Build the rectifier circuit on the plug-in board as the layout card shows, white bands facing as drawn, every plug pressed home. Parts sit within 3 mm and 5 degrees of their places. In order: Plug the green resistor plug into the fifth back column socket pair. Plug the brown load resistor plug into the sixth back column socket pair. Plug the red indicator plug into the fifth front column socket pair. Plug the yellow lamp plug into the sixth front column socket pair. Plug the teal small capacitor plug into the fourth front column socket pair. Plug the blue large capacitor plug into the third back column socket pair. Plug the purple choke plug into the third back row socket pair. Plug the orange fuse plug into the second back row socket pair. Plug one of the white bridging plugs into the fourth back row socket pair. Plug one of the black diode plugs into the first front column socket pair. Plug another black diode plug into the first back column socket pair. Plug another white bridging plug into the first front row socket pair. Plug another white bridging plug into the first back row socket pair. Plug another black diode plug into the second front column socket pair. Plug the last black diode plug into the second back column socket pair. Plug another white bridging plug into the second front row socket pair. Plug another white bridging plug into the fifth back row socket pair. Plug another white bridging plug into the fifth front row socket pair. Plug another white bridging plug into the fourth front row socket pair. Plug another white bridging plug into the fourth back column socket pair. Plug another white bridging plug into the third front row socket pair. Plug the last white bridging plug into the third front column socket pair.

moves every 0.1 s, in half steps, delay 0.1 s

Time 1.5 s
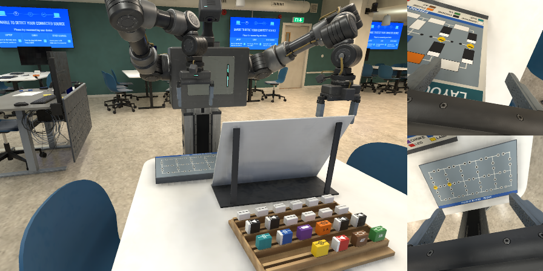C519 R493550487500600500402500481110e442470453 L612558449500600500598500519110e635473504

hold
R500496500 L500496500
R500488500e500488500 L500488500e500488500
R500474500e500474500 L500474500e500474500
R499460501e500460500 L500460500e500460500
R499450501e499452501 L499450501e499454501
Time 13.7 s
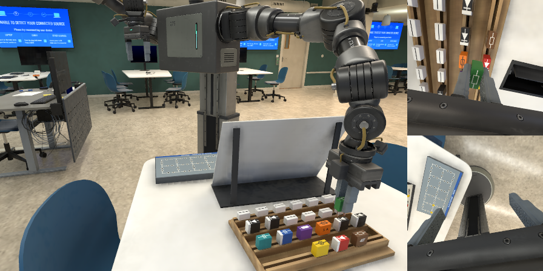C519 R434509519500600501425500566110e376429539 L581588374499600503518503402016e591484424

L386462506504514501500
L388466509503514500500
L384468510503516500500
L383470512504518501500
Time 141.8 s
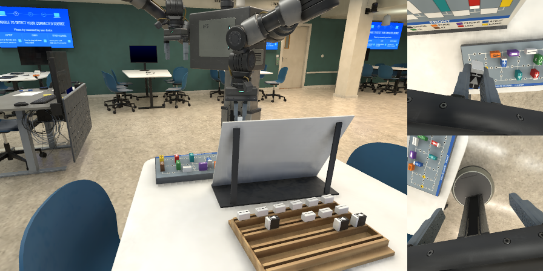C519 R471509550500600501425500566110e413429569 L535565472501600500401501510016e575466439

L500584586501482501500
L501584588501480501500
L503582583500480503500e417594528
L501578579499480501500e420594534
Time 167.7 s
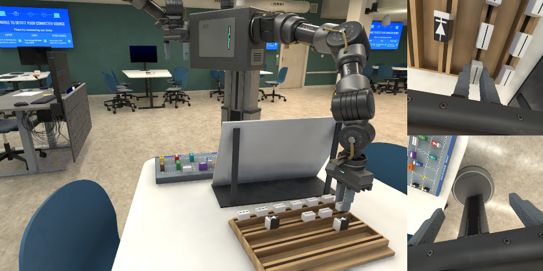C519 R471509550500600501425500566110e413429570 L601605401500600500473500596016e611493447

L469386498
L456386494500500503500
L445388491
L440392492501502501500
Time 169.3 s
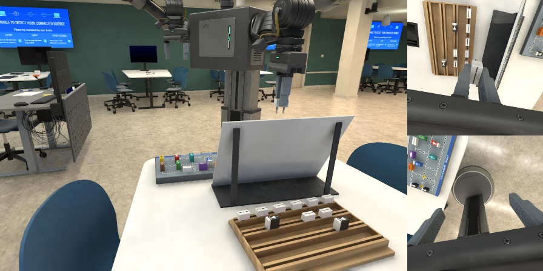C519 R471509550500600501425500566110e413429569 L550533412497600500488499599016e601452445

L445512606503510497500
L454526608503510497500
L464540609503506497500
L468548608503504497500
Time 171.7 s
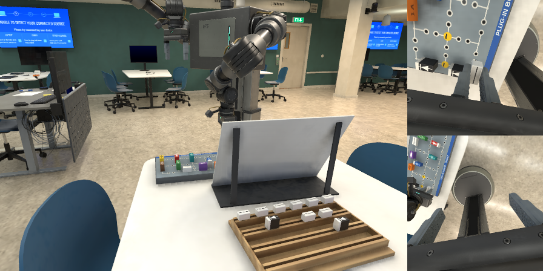C519 R471509550500600501425500566110e413429569 L526598511500600500482500598016e532505454

hold
L499516499
L499536499
L501550499
L500552500
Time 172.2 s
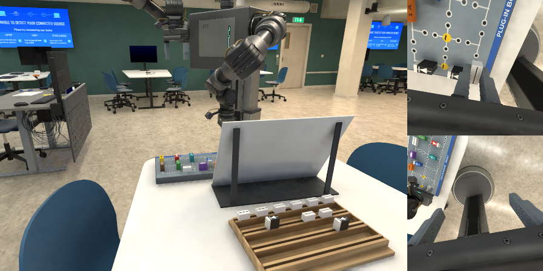C519 R470509550500600501425500566110e413429570 L526601511500600500482500598016e534507454

L500544500
L500536500
L500528500e521526504
L499522499500500500500e524528504
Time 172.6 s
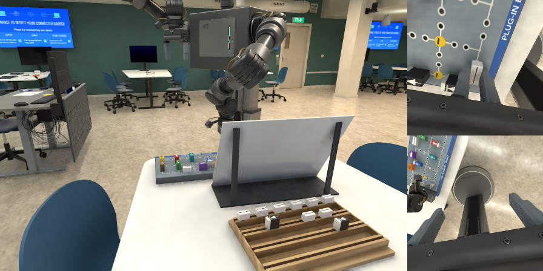C519 R471509550500600500425500566110e413429570 L526610511500600500482500598016e538515456

L499516499e518522504
L499518499
L499520499
L499518499
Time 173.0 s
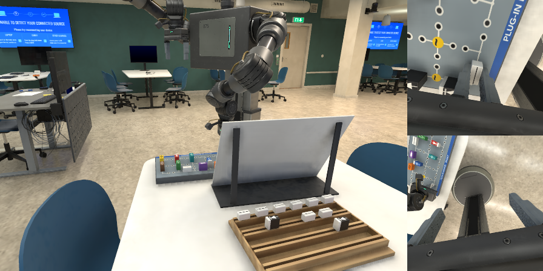C519 R471509550500600500425500566110e413429569 L526612511500600500482500598016e541517456

L499508499
L501498499
L501496499
hold
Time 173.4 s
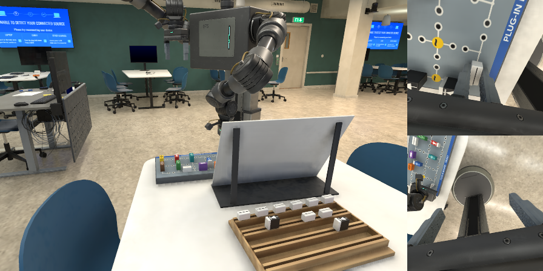C519 R471509550500600501425500566110e413429569 L526612511500600500482500598016e541518456

hold
L499494499500500500520
hold
hold
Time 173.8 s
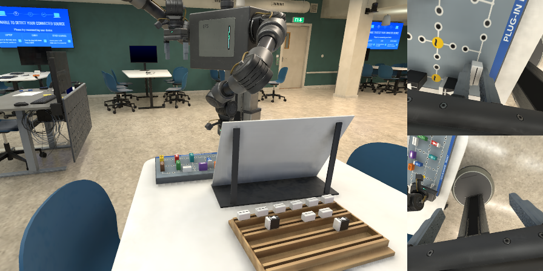C519 R470509550500600501425500566110e413429570 L526612511500600500482500598016e541518456

L500496500
hold
hold
L501496499
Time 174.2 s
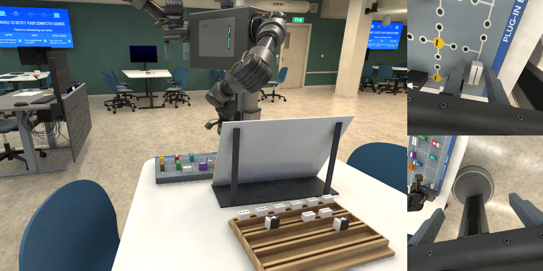C519 R470509550500600501425500566110e413429569 L526611511500600500482500598036e541517456

L501474496
L501446487500498500500
L500422469499498499500
L502408446500496497500
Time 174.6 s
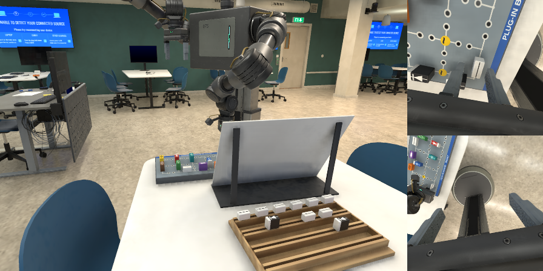C519 R471509550500600501425500566110e413429569 L526605509500600500481500598036e540513454

L503404433500496497500
L507406426500496497500
L509408425500496497500e559394459
L510408423e570394465
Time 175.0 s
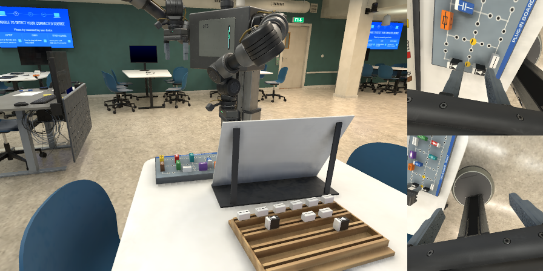C519 R470509550500600501425500566110e413429569 L527586496501600500479501598036e546495446

L510412423500496497500e579402470
L511414422500496497500e589408480
L514416416501494499500
L516418415
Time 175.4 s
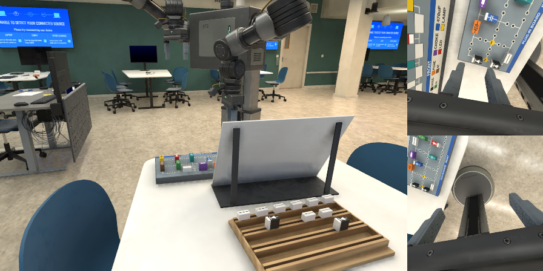C519 R470509550500600500425500566110e413429570 L529568480502600500476501597036e561475440

L520424413499496499500
L520424411499496499500e579426510
L523428408499494499500e574430516
L524432406500494500500
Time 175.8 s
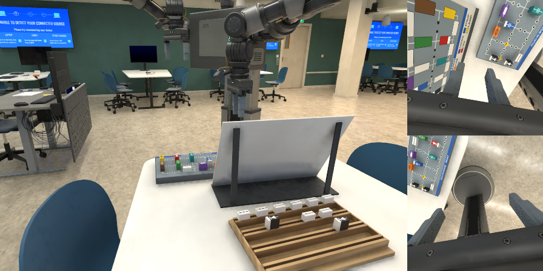C519 R471509550500600501425500566110e413429569 L533553463503600500473501596036e580461440

L530440406500494500500
L535444400500494500500e554464519
L539452396500494500500e544468518
L542462396499494501500e538478515
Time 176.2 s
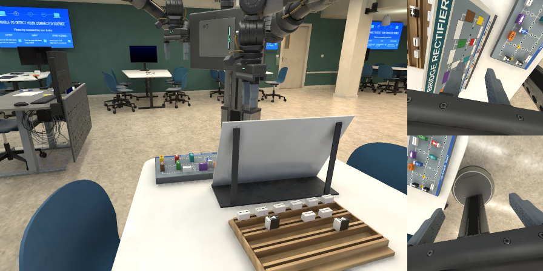C519 R471509550500600501425500566110e413429570 L539541443502600501469500595036e594453443

L548476396
L552488397499496501500
L561508400499496501500
L565524407499496501500
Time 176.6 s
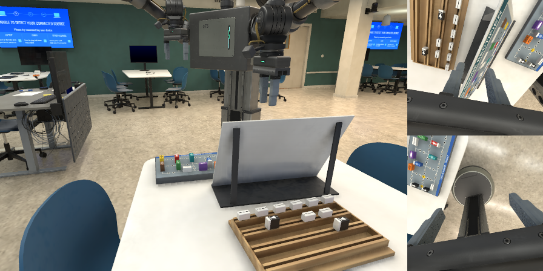C519 R470509550500600500425500566110e413429569 L550536420500600501466499594036e602452446

L569544417497498500500
L570558425497498500500
L568572438497500500500
L567582448499502501500
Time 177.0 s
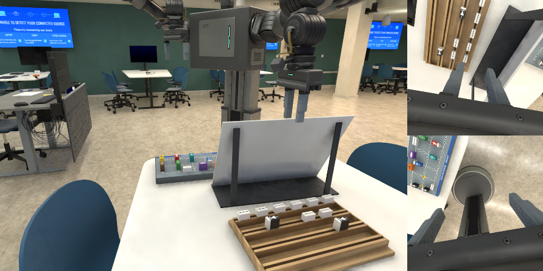C519 R471509550500600500425500566110e413429569 L562545406500600501464499593036e605456445

L564594459499504501500e517560497
L560598469497504500500e521572498
L558604478497504500500e514576500
L556606485499506499500
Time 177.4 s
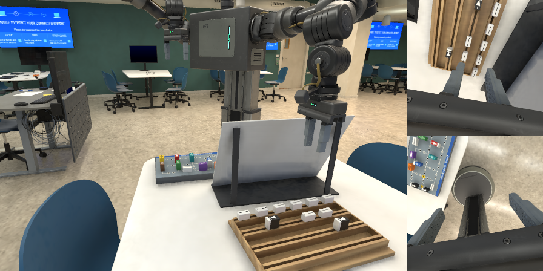C519 R471509550500600500425500566110e413429570 L575563399499600500467499594036e608468444

L549608492499508499500
L541610498499506499500
L533610501499506499500
L525604502
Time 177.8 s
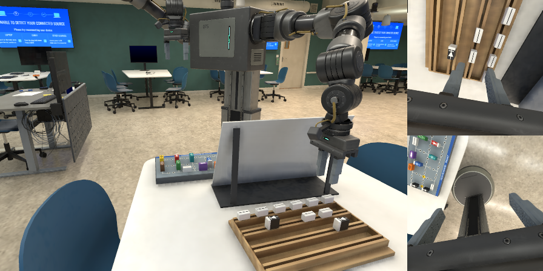C519 R471509550500600500425500566110e413429570 L584585397500600500471500596036e607480444

L516586504
L507564504
L501536501
hold
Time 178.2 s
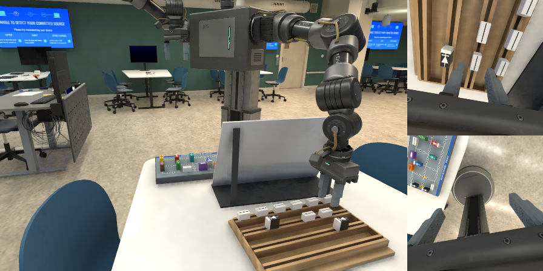C519 R471509550500600501425500566110e413429570 L588600397500600500472500596036e603490444

hold
hold
L500500500500502500500
L500504500
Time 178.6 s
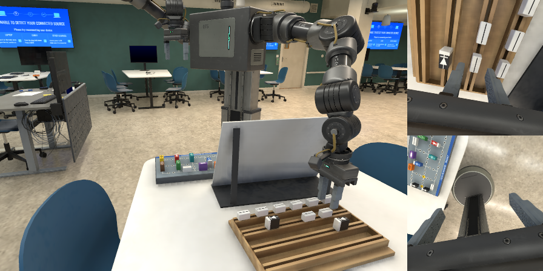C519 R471509550500600501425500566110e413429570 L588601397500600500472500596036e603491444

L499520501
L500538503
L500546503
L500542500
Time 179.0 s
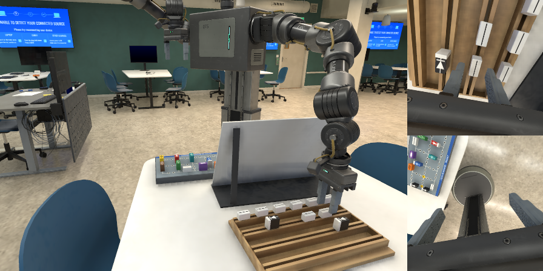C519 R471509550500600501425500566110e413429570 L588607397500600500473500596036e600496444

L500526500
hold
hold
L501498501500500500464
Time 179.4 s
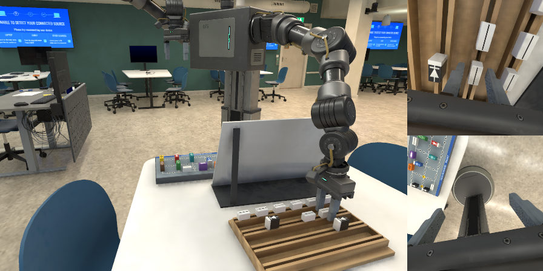C519 R471509550500600501425500566110e413429570 L587611397500600500473500596036e598499444

hold
hold
hold
hold
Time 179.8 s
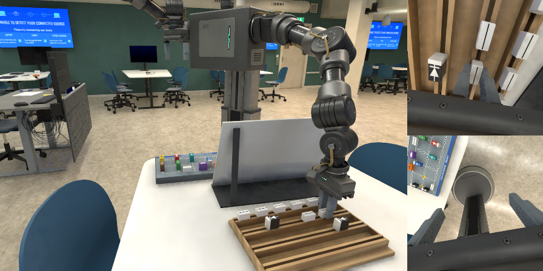C519 R471509550500600501425500566110e413429570 L588610397500600500473500596016e598499444

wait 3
L500470500
L497438500
L492406500
L483392500501502499500
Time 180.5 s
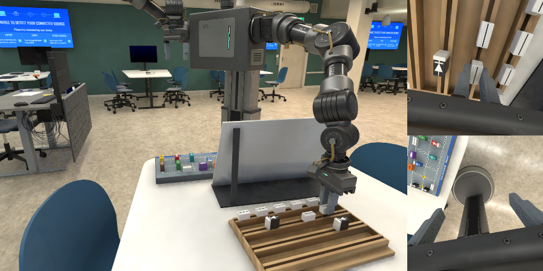C519 R471509550500600501425500566110e413429570 L587603397500600500473500596016e603491444

L473382499
L462384499
L449390501501502499500
L442394505
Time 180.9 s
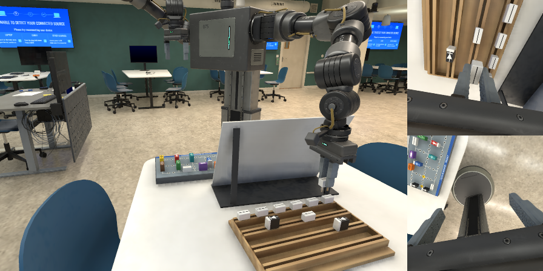C519 R471509550500600501425500566110e413429570 L583583397500600500474500597016e607481444

L435394510501502499500
L434398517
L428398525503502500500
L431402534503504500500e479444499
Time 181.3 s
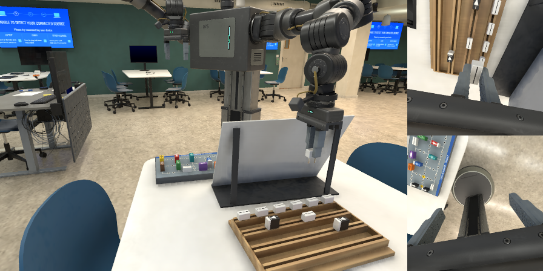C519 R471509550500600501425500566110e413429570 L571562399501600500475500597016e605471443

L433406544501504501500e483436503
L434410553e487432507
L437418567500502503500e495434511
L442430580500504503500e497446511
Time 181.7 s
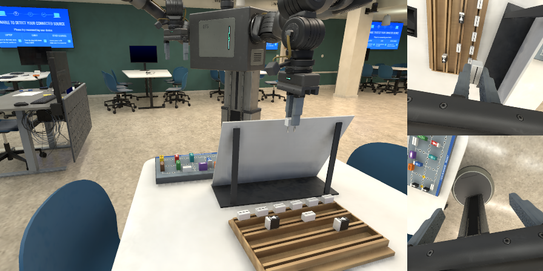C519 R470509550500600501425500566110e413429570 L558543407500600500477500597016e603459444

L445450594500504503500e500456511
L449470604e499464510
L458498610503502503500e496484504
L462522611503504503500e491502497
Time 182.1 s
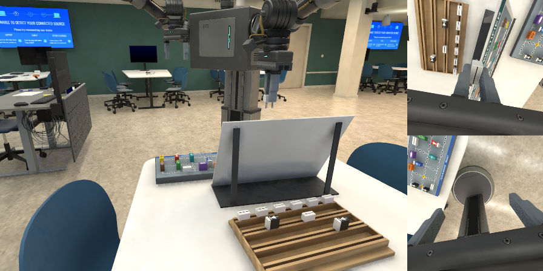C519 R471509550500600501425500566110e413429569 L547532424498600499479501598016e603449446

L468548608e484514490
L473566602501502501500
L479580594
L480586587
